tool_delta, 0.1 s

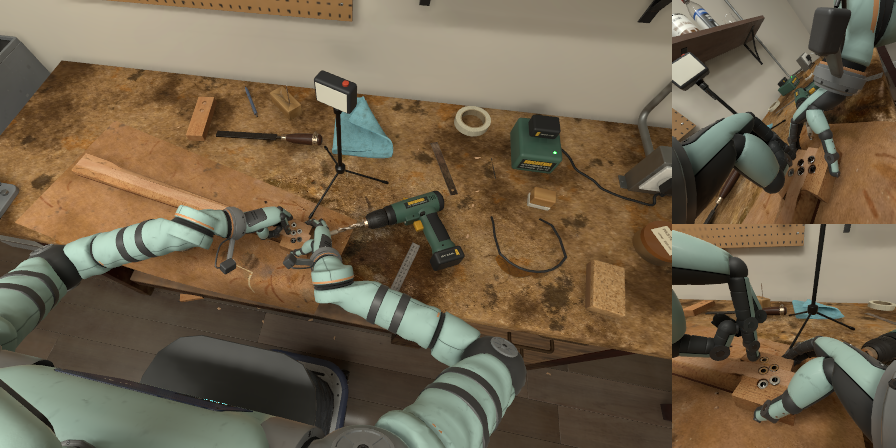R -106 725 332, -64 71 30, 42 -1 91, 67, tips 13 -1 105, 18 79 106, 3 79 105. L -134 673 327, 33 94 9, -79 32 -52, 0, tips 18 -37 67, 15 -40 105, 5 -37 63. Base. Camera 750, -3 89 45, 100 4 0

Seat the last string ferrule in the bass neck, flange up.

R500500500500500500485t499527500i499482500m500491499 L506495521500500500500t500500500i500500500m500500500 B500500500
